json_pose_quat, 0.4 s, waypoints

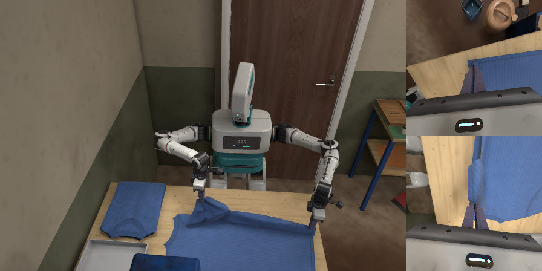R 491 -201 157, 1 0 -100, 99 -16 1, 5. L 567 322 70, 0 0 -100, 99 -15 0, 4. Base. Camera 1509 -110 1387, -77 -6 -63, -5 100 -3
{"right": {"position": [0.491, -0.201, 0.157], "rotation": [0.004, 0.761, 0.648, 0.003], "gripper": 0.005}, "left": {"position": [0.567, 0.322, 0.070], "rotation": [0.000, -0.759, -0.652, -0.001], "gripper": 0.004}, "base": [0.000, 0.000, 0.000]}

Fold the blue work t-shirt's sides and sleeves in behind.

{"right": {"position": [0.426, -0.191, 0.158], "rotation": [0.000, 0.762, 0.648, 0.000], "gripper": 0.007}, "left": {"position": [0.546, 0.325, 0.077], "rotation": [0.001, -0.759, -0.651, 0.000], "gripper": 0.000}}
